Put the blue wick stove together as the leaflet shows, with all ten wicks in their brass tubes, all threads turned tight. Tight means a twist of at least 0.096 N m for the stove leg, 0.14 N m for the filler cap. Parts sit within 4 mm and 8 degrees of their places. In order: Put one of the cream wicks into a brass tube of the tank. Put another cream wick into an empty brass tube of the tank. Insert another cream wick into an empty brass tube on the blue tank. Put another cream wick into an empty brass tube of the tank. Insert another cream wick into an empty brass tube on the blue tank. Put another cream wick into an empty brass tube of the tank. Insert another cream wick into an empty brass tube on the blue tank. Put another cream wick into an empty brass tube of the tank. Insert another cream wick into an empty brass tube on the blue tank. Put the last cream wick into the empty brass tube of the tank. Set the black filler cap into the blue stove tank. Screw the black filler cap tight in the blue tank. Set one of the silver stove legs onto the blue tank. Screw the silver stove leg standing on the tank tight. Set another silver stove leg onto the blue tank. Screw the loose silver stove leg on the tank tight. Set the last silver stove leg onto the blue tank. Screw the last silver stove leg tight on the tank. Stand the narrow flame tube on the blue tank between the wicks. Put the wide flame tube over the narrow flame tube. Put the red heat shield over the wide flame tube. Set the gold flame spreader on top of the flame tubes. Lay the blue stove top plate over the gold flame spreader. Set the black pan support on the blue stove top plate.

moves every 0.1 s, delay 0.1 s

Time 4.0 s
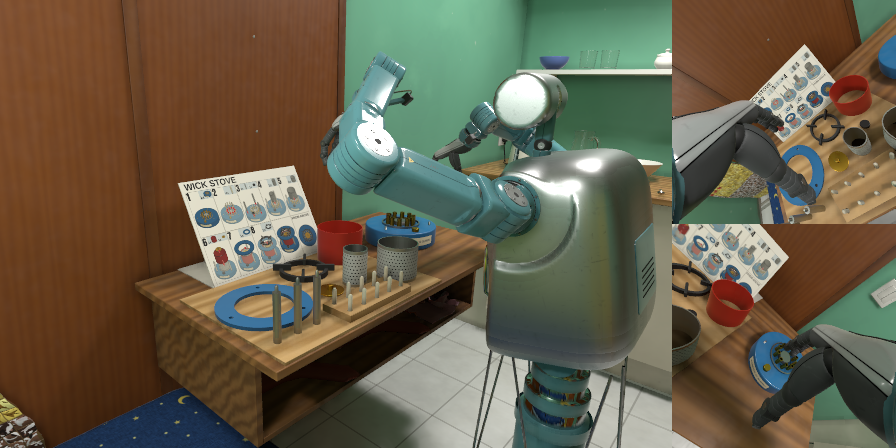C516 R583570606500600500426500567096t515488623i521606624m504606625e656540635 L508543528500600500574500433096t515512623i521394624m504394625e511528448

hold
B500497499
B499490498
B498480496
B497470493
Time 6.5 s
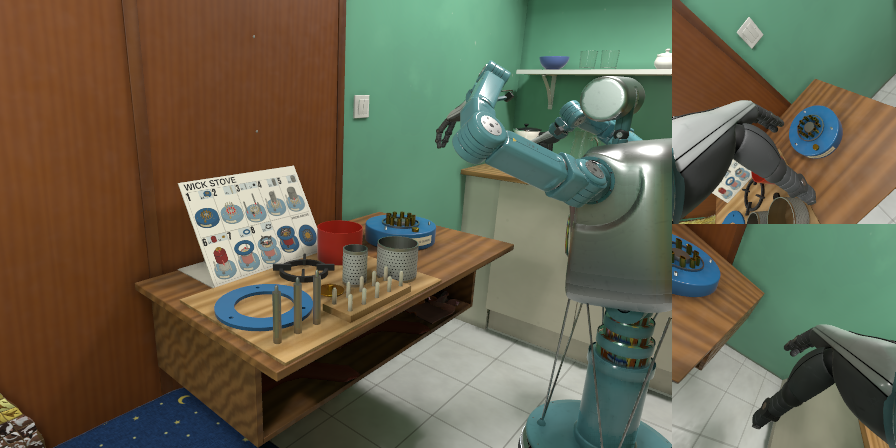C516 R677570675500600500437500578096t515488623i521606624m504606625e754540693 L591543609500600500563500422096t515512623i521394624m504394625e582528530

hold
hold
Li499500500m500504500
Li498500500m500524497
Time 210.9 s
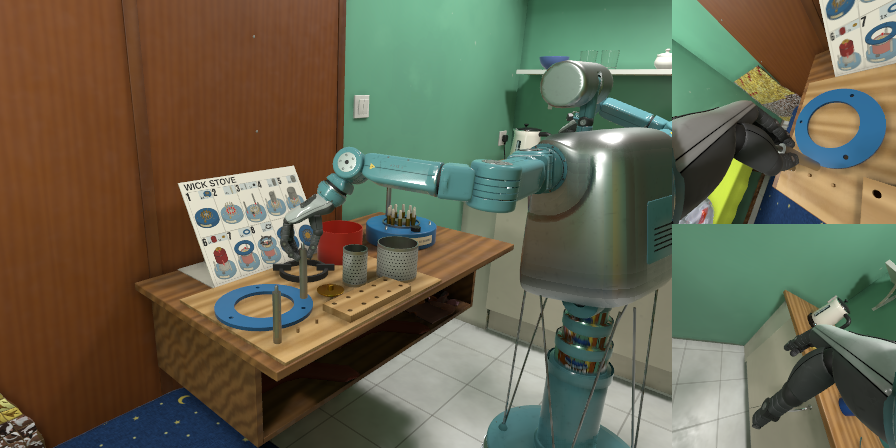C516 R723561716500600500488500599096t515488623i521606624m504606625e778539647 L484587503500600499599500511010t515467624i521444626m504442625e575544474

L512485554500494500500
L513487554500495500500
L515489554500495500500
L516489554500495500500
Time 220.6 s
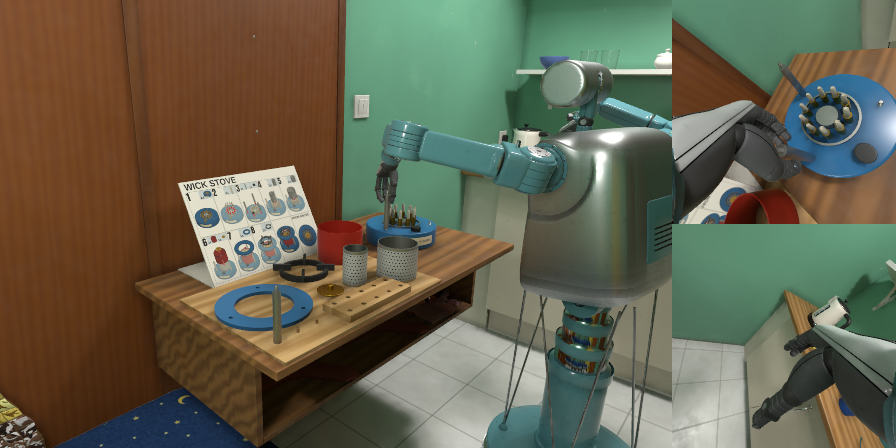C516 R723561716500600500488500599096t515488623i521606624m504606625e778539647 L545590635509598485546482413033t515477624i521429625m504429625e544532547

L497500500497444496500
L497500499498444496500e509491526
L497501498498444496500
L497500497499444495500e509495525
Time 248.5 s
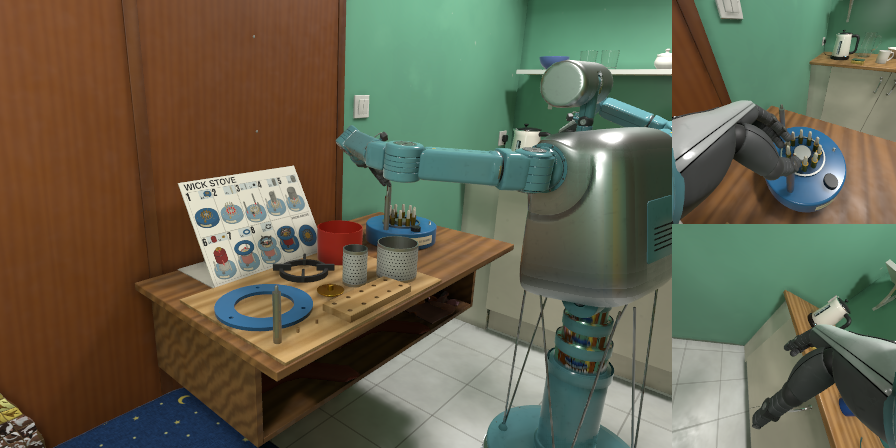C516 R723561716500600500488500599096t515488623i521606624m504606625e778539647 L542574633561579507511500401023t516471623i521433625m504433625e542544541

L486489466499483507500t499506501i500498500m500498500
L483490458498482507500i500498500
L480491453498483506500i500497501
L479493451498485505500m500499501
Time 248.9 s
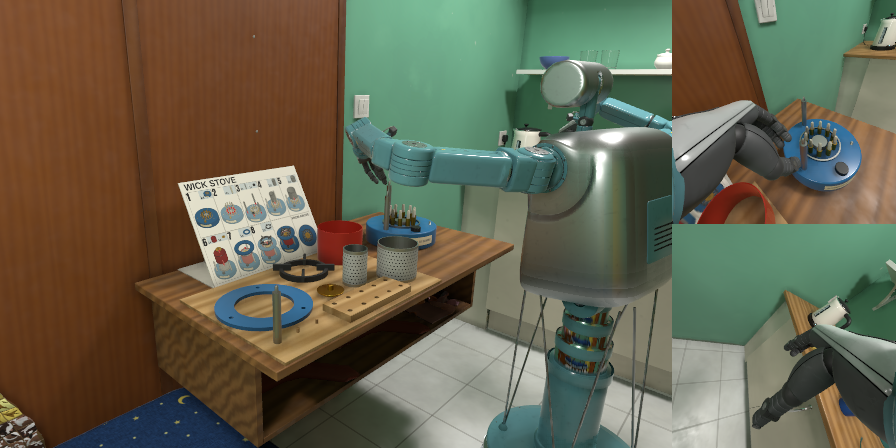C516 R723561716500600500488500599096t515488623i521606624m504606625e778539647 L536570618549585519536500407028t515474624i521431625m504431625e543541521

L478494450497486505500
L479495450496487505500
L479496450497488504500
L478497450497488504500
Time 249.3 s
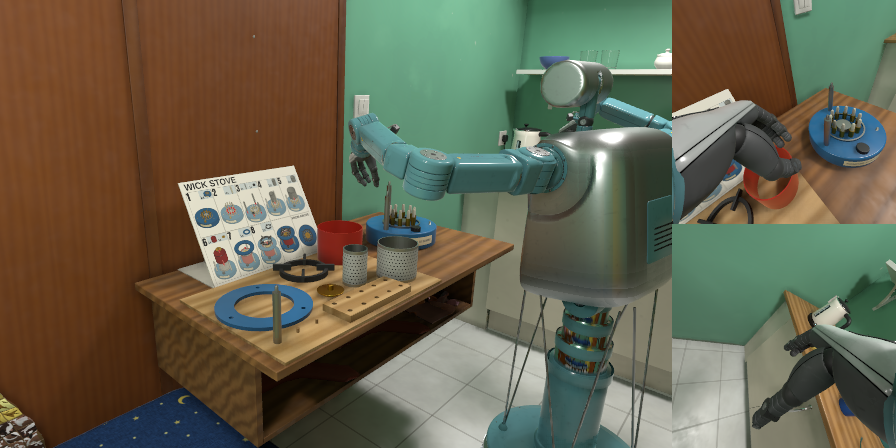C516 R723561716500600500488500599096t515488623i521606624m504606625e778539647 L526568597538589525555500416030t515476624i521431625m504431625e549544503

L478498450497488503500
L478498451497489503500e517510476
L478499451496490503500e515511479
L478500451496489503500e515510481
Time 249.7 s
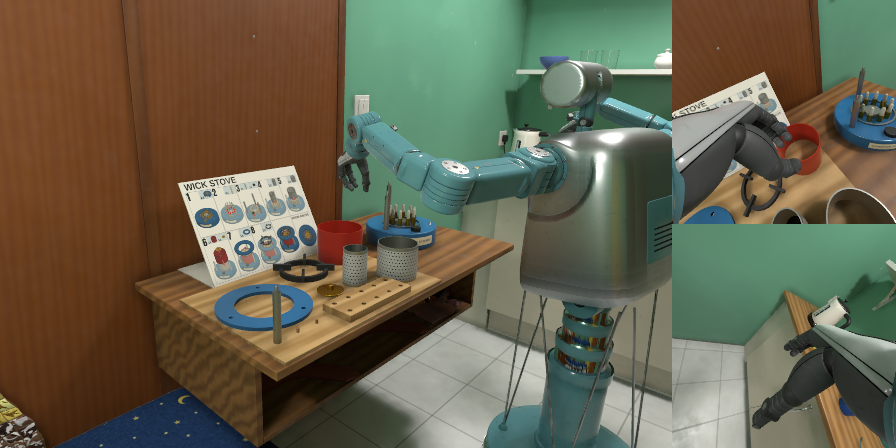C516 R723561716500600500488500599096t515488623i521606624m504606625e778539647 L516567575529592528568500427030t515476624i521431625m504431625e557548490

L478500450496489503500e515508483
L478501450496490503500e514507485
L478502451496490503500e513506487
L478502451496489503500e511505489
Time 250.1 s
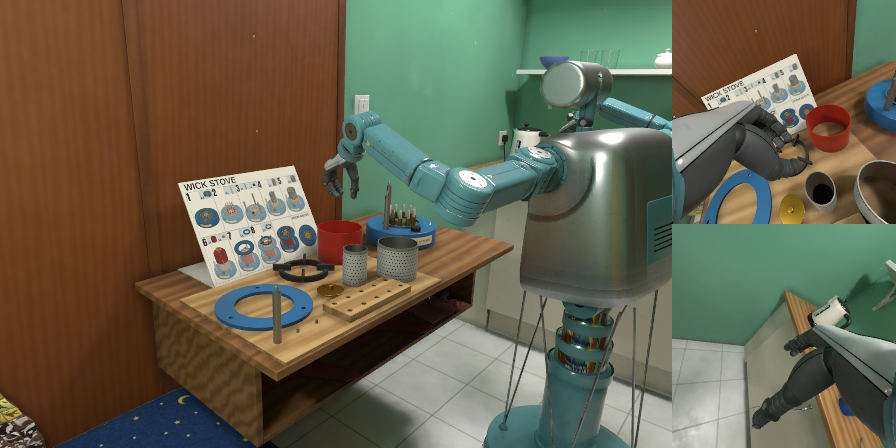C516 R723561716500600500488500599096t515488623i521606624m504606625e778539647 L506567554521594527579500439030t515476624i521431625m504431625e564552483

L478502451496489502500e510505492
L478503451496489502500e508504494
L478504451496489502500e507503494
L478505451496489502500e506501495
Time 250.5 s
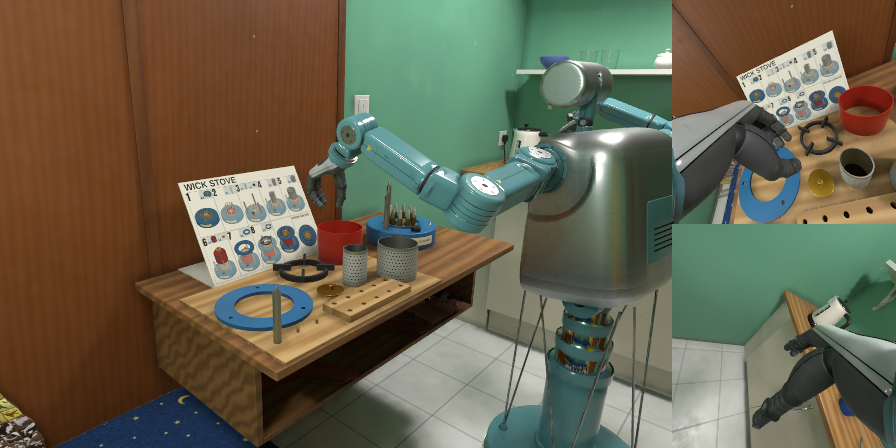C516 R723561716500600500488500599096t515488623i521606624m504606625e778539647 L497569533514596525588500452030t515476624i521431625m504431625e568554479

L478506451495488502500e504500497
L478507452495488502500
L478508452495487502500
L478509452494487502500
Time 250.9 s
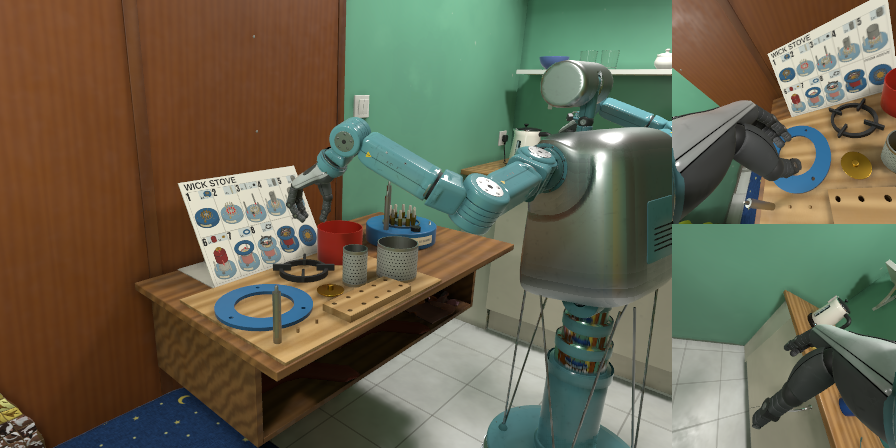C516 R723561716500600500488500599096t515488623i521606624m504606625e778539647 L487571512507598521595499468030t515476624i521431625m504431625e569554478

L478511452493486502500
L479514454493485502500
L480517457493484501500
L481519461493483501500
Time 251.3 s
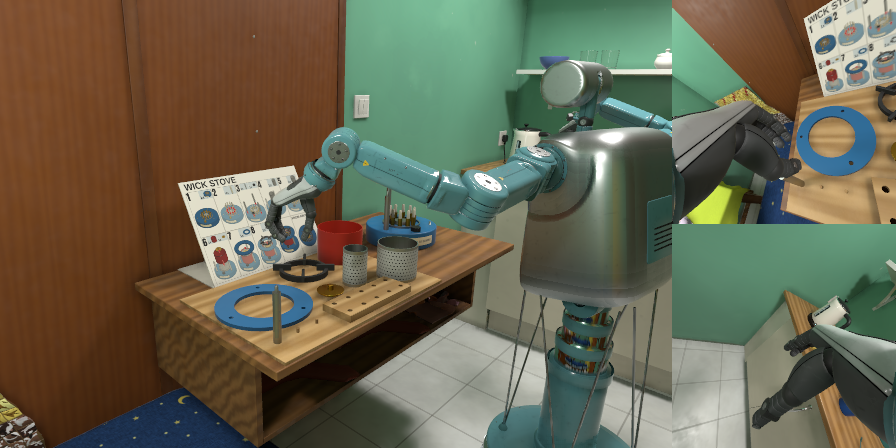C516 R723561716500600500488500599096t515488623i521606624m504606625e778539647 L478577491502599513599499489030t515476624i521431625m504431625e569552478

L484521469493483501500
L488521477493484500500e496503504
L493519487494486500500e497504502
L496517494495489500500e500501500
